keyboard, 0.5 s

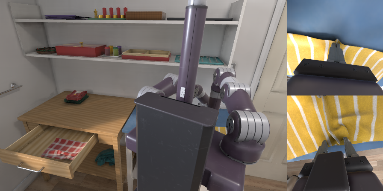R 426 719 881, 7 94 33, 97 1 -26, 55. L 451 717 1024, 3 99 12, 98 -1 -19, 2. Base. Camera 1537, 0 42 91, 100 -1 0

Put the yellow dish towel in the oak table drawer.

R> a5 f1 w2 x9 L> x2
